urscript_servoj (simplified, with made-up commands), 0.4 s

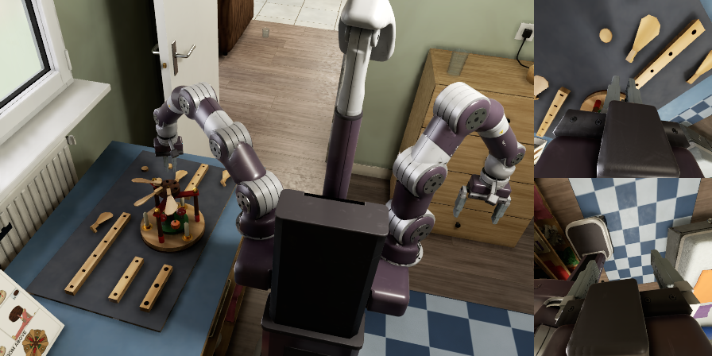R joints 54 -4 14 126 1 45 -55, 216 -380 298, 0 0 -100, 0 -100 0, 94. L joints 51 55 3 76 -1 43 -25, 383 607 122, 3 3 -100, 43 -90 -1, 15. Torso joints 668. Base. Camera -796 49 1166, 75 13 -65, 21 -98 5
right: servoj([0.9485, -0.0634, 0.2383, 2.1908, 0.0159, 0.7908, -0.9591])
right: rq_move(0)
left: servoj([0.8898, 0.9582, 0.0526, 1.3261, -0.0098, 0.7481, -0.4435])
left: rq_move(215)
set_torso([0.668])
set_base([0.000, 0.000, 0.0000])

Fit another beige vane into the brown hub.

right: servoj([0.9482, -0.0626, 0.2386, 2.1903, 0.0148, 0.7900, -0.9582])
left: servoj([0.8815, 1.1116, 0.0686, 1.1978, 0.1296, 0.6810, -0.9332])
set_base([0.000, 0.000, -0.0002])
